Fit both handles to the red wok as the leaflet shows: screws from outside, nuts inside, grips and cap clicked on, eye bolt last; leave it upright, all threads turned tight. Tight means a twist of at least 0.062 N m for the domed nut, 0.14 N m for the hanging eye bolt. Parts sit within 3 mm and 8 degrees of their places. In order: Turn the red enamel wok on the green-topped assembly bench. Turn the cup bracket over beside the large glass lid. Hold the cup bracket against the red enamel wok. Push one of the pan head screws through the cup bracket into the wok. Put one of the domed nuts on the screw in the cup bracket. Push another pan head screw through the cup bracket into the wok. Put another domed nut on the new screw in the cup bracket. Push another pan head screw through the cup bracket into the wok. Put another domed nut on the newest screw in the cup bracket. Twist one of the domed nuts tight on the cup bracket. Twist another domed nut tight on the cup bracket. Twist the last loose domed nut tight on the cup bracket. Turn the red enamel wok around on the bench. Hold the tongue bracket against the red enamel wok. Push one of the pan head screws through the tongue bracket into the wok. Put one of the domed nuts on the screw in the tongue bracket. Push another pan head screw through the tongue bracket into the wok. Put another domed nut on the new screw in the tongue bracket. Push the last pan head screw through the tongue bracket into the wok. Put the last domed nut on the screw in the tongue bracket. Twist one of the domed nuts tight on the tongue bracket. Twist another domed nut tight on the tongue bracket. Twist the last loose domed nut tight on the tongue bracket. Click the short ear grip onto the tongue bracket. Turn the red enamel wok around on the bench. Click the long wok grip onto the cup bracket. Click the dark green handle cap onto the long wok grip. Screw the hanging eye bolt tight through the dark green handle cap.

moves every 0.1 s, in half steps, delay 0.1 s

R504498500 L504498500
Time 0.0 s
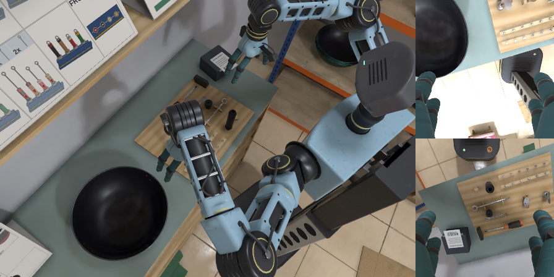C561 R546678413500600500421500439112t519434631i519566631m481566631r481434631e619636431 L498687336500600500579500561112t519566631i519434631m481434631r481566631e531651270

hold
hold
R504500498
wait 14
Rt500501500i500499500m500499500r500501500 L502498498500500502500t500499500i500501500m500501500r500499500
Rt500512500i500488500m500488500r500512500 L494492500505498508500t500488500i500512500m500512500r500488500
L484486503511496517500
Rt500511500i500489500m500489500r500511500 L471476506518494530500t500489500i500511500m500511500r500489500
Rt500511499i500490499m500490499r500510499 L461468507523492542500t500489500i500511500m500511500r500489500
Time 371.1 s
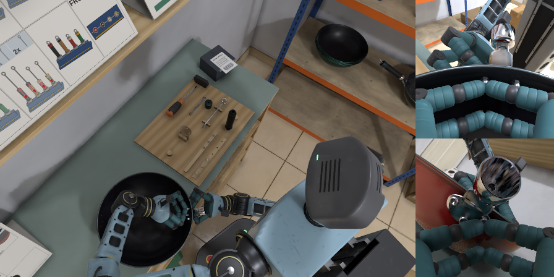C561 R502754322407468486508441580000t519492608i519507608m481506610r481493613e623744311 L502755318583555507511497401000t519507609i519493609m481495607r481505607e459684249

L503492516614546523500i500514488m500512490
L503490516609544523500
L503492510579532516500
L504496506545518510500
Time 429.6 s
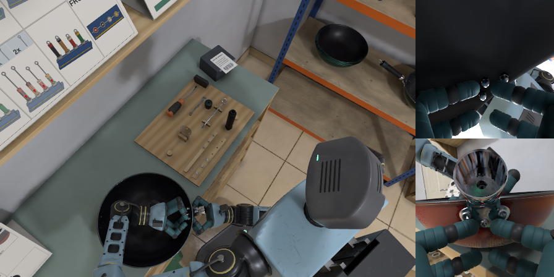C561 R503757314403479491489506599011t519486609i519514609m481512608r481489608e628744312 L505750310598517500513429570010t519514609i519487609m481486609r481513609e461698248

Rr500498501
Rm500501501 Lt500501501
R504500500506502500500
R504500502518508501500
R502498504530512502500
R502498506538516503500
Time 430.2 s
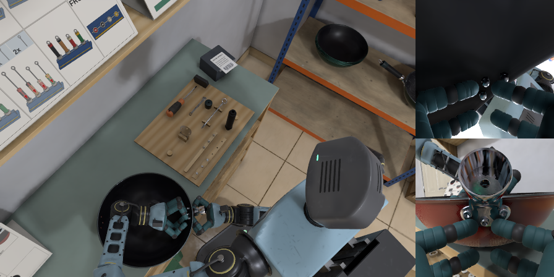C561 R503758314402479492491501600012t519486609i519514609m481514609r481486609e628743312 L505750311598518500513429570011t519514609i519486609m481486609r481514609e461698248

R502498506540516503500e494492475
R504498506542518503500
R502498506538516503500
R502498504
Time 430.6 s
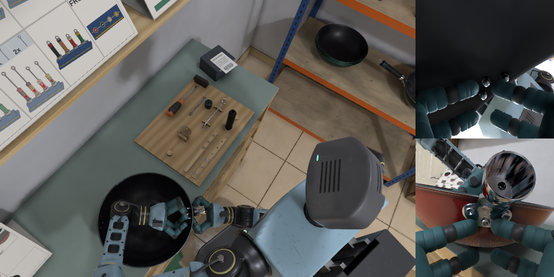C561 R503757315402479496500479598012t519486609i519514609m481514609r481486609e627742307 L505750310598518500513429570012t519514609i519486609m481486609r481514609e461698248

hold
hold
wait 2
R504498500t500503500i500497500m500496500r500503500
R506498500t500505500i500495500m500495500r500505500
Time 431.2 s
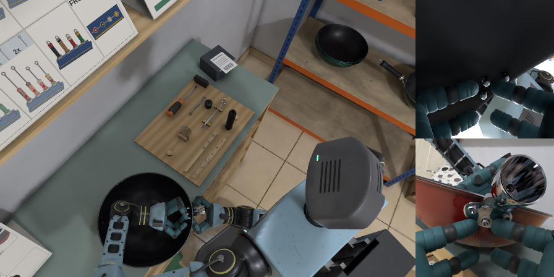C561 R503757316402479498504471596012t519486609i519514609m481514609r481486609e627741305 L505750311598518500513429570012t519514609i519486609m481486609r481514609e461698248

R506498500m500495500
Rt500505500i500495500m500495500r500505500
Rt500505500i500495500m500495500r500505500
Rt500505500i500495500m500495500r500505500
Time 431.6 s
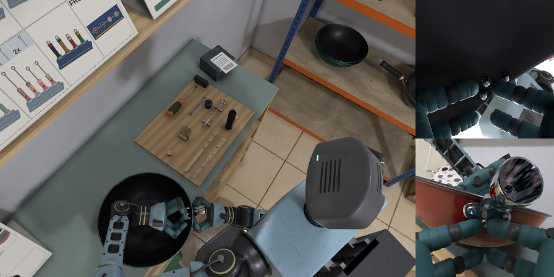C561 R503757316402479498504471596002t519491609i519509609m481509609r481491609e627741305 L505750311598518500513429570012t519514609i519486609m481486609r481514609e461698248

Rt500501499i500497498m500497498r500503498
Rt500508491i500486487m500487487r500512488
Rt500514484i500479475m500480476r500520477
Rt500517481i500476470m500478472r500522473 Lt500500499
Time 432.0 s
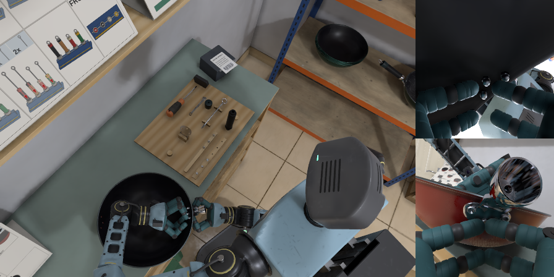C561 R503757316402479498504472596000t519493609i519508610m481505609r481494608e627741305 L505750310598518500513429570012t519514609i519486609m481486609r481514609e461698248

Rm500479474r500521475
Ri500476470r500521476
Rm500479475
hold
Lt500500501
R502500498496498500500
R502500496486494499500
R502500496474490498500
R502500494468486497500
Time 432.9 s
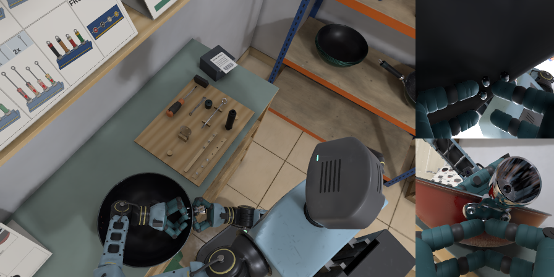C561 R503757316402479497503474596000t519493609i519508609m481504607r481496606e627741305 L505750310598518500513429570011t519514609i519486609m481486609r481514609e461698248

R502500496472488498500
R502500496482492499500
hold
hold
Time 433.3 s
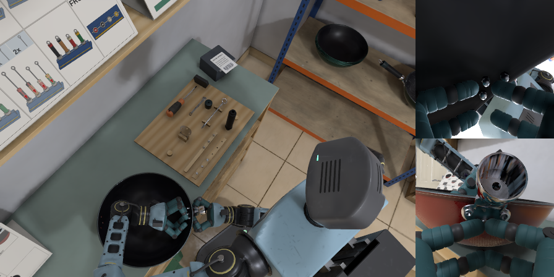C561 R503757315402480494497488599000t519493609i519508609m481504607r481496606e628742308 L505750310598518500513429570011t519514609i519486609m481486609r481514609e461698248

hold
hold
R502498498492496501500
R502498498486494501500
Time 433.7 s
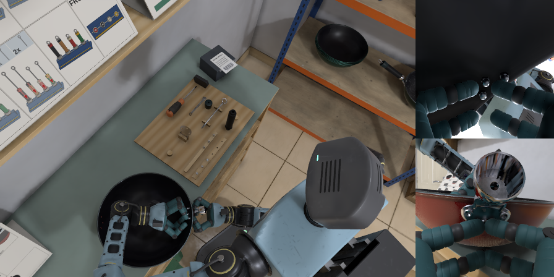C561 R503757315402480494496490599000t519493609i519508609m481504607r481496606e628743309 L505750310598518500513429570011t519514609i519486609m481486609r481514609e461698248

hold
hold
hold
hold
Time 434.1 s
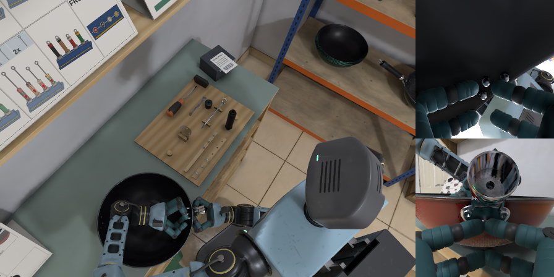C561 R503757315402479493494496600000t519492609i519508609m481504607r481496606e628743310 L505750311598518500513429570011t519514609i519486609m481486609r481514609e461698248

R504498496492496499500
R504498496486494499500
R502498496486494499500
hold
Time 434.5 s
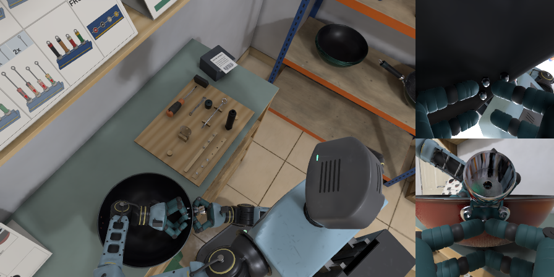C561 R503757315402479492492499600000t519493609i519508609m481504607r481496606e629743310 L505750311598518500513429570011t519514609i519486609m481486609r481514609e461698248

hold
hold
hold
R502498498492496499500
R502498498486494499500
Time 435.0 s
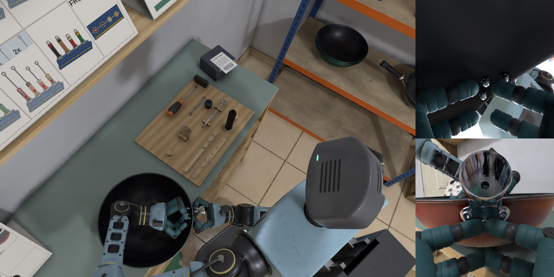C561 R503757314403479491491503600000t519492609i519508609m481504607r481496606e629743311 L505750310598518500513429570011t519514609i519486609m481486609r481514609e461698248

R502498498486494499500
hold
hold
hold
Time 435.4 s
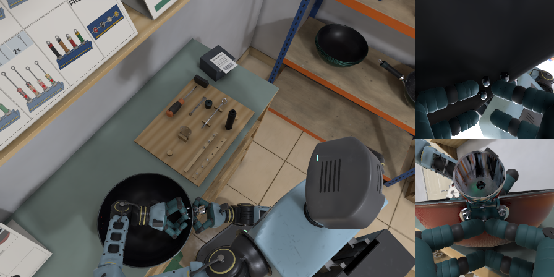C561 R503757314403479490488509599000t519493609i519508609m481504607r481496606e629744313 L505750311598518500513429570011t519514609i519486609m481486609r481514609e461698248

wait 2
Rt500513488i500480480m500483483r500516484
Rt500504497i500493495m500494496r500505496
Rt500499500i500501500m500501500r500499500
Rt500496500i500504500m500503500r500497500
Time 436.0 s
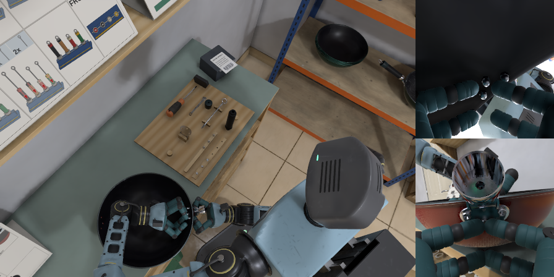C561 R503757314403479490488509599000t519492609i519508609m481505607r481495606e629744313 L505750311598518500513429570011t519514609i519486609m481486609r481514609e461698248

Rt500494500i500506500m500506499r500495499
Rt500494500i500507500m500506500r500494500
Ri500504500m500506501r500495501
Rr500496502
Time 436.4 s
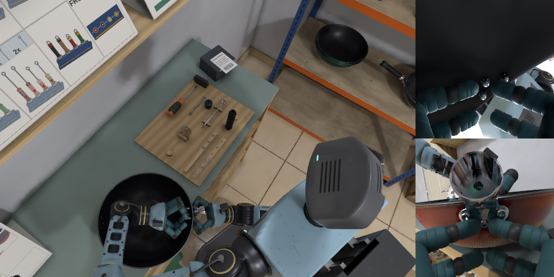C561 R503757314403479490488510599008t519488609i519512609m481510607r481490607e629744313 L505750310598518500513429570011t519514609i519486609m481486609r481514609e461698248

Rt500498501
hold
R504498498504502500500r500499501
R504500502516506501500e498496494
R502498504530512502500
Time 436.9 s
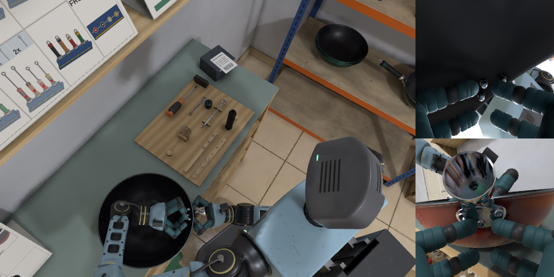C561 R503757314403479490488509599012t519486609i519514609m481514609r481486609e629744313 L505750311598518500513429570011t519514609i519486609m481486609r481514609e461698248

R502500506540516503500
R501498508544518504500t500501500
R501498508546520504500
R504496506544518504500
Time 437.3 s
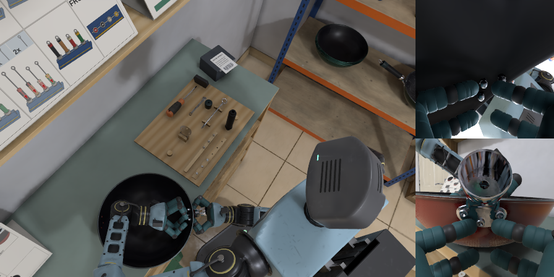C561 R503758315402479493495491599013t519485609i519514609m481514609r481486609e628742309 L505750310598518500513429570011t519514609i519486609m481486609r481514609e461698248

R504496504530514502500
hold
hold
R504498500502500500500
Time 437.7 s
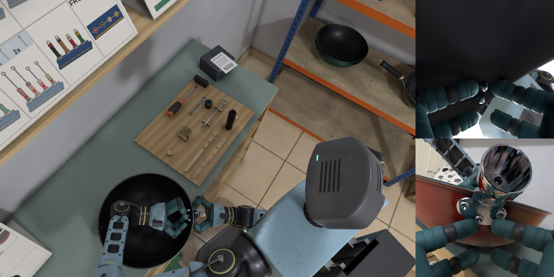C561 R503757316402479497503472596012t519486609i519514609m481514609r481486609e627741305 L505750310598517500513429570011t519514609i519486609m481486609r481514609e461698248

hold
hold
L502498500
R506498498 L500496498
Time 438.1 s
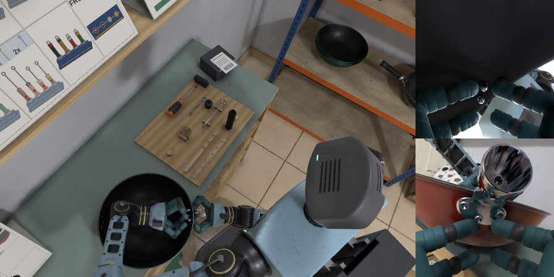C561 R503757316402479497504471596012t519486609i519514609m481514609r481486609e627741305 L505750311598518500513429570011t519514609i519486609m481486609r481514609e461698248

R506498496 L496494498
R506498495 L495492494
R505496492 L497492492
R503496490 L499494492
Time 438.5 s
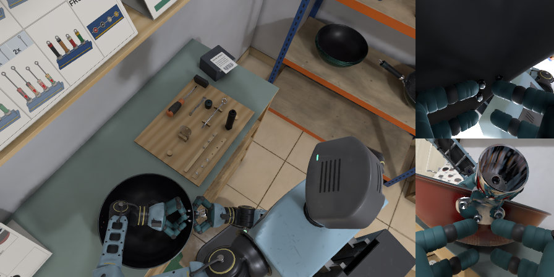C561 R503757316402479497504471596012t519486609i519514609m481514609r481486609e627740304 L504749310598518500513429570011t519514609i519486609m481486609r481514609e461697248

L500496494
R500496494t500500499
L502498498
hold
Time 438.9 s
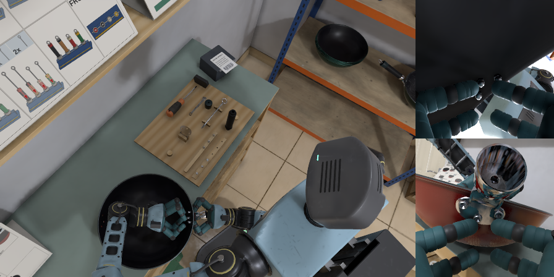C561 R503757314402479497504471596012t519486609i519514609m481514609r481486609e627740304 L504748309598518500513429570011t519514609i519486609m481486609r481514609e461697247

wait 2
R500498494i500496500m500496500r500505500e500504506
R499498490e500504506
R499500490m500495500r500505500e498504506
Rt500500501i500496501m500495501r500505500e498502502
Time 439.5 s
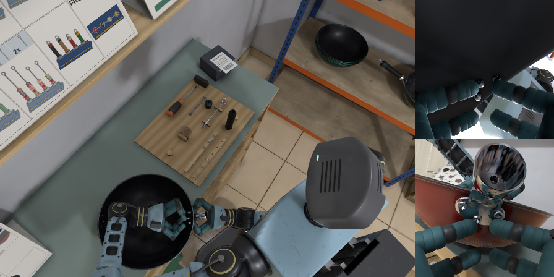C561 R503757314402479497504471596011t519486609i519512608m481512609r481488609e627740304 L504748309598518500513429570011t519514609i519486609m481486609r481514609e461697247

R500498496i500496501m500495501r500505500
Ri500495500m500495500
Rt500501500i500500499m500499499r500500499
Rt500506496i500493494m500492493r500508493
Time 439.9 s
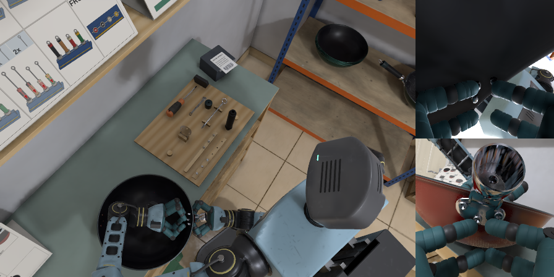C561 R503757313402479497504471596006t519486609i519508609m481507610r481493609e627741304 L504748309598518500513429570011t519514609i519486609m481486609r481514609e461697247

Rm500492493
R502500500t500505497i500494496
Rt500503499i500496498m500494496r500507496
Rm500493496
Ri500495497m500492495r500508495
Rt500504498i500494496m500491494
Rt500505497i500493495m500491493r500509493
R502500500496498500500m500490493r500510493
R500502498484494499500i500492494m500490492r500510492
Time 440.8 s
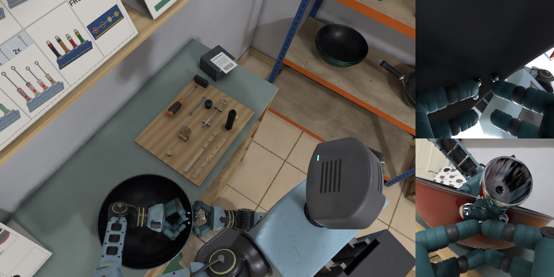C561 R503757313402479497504471596000t519489608i519505607m481505609r481495609e627740304 L504748309598518500513429570011t519514609i519486609m481486609r481514609e461697247

R500502496472490498500t500506496i500491493m500489491r500511491
R500502494464486497500
R500502494464486497500
Rt500507495i500490492m500488490r500512490
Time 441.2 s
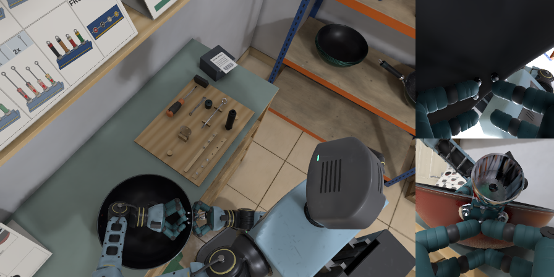C561 R503757312402479496500480598000t519489608i519505607m481505609r481495608e628741306 L504748309598518500513429570011t519514609i519486609m481486609r481514609e461697247

hold
Rt500508494i500489490m500487488r500513489
hold
Ri500488489m500486487r500514488
